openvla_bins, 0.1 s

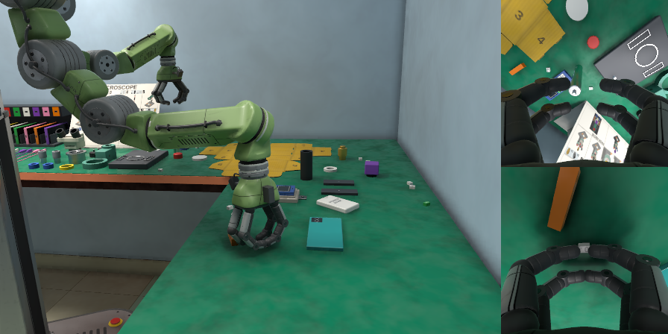R 20 163 862, 8 98 20, 81 -18 56, 9, tips 18 -12 131, 18 12 131, -18 6 129, -18 -6 129. L -308 -244 1638, 4 96 27, -77 20 -61, 34, tips 18 25 130, 18 -25 131, -18 -25 130, -18 25 131. Base. Camera 398, -3 -96 -27

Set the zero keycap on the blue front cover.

129 118 130 128 125 126 0 128 128 128 128 128 128 128 128 128 128 128 128 128 128 128 128 128 128 69 128 128 128 128 128 128 128 128 128 128 128 128 128 128 128
